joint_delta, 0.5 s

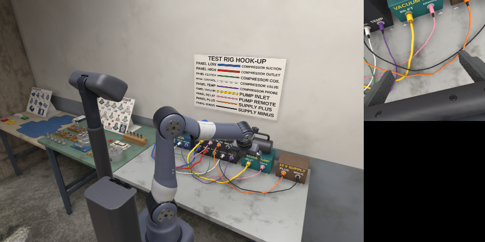R joints 37 13 90 22 54 -46, 472 -222 1028, 50 0 -86, 0 -100 0, 110. Torso joints 410. Base. Camera -466 -441 1643, 77 49 -41, 52 -85 -3

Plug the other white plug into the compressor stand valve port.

R648581367537603368500
